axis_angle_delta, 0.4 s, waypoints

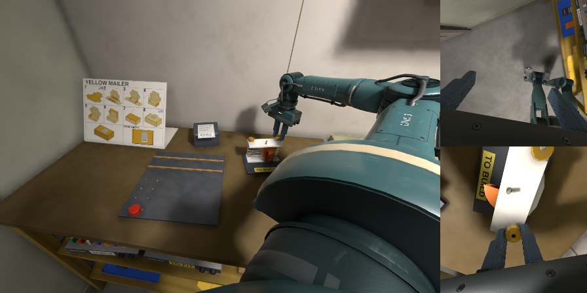R 300 -651 119, 0 0 -100, 97 -25 0, 22. L 402 420 359, 0 0 -100, 0 -100 0, 110. Base. Head -48 37. Camera 87 -65 501, 53 -59 -60, -74 -67 0

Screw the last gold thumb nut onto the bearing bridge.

right position: 0.0 0.0 -0.3; rotation: 0.00 0.00 -1.00 5.8; gripper: 1.3
left position: 0.0 0.0 0.0
base: 0.0 0.0 0.0
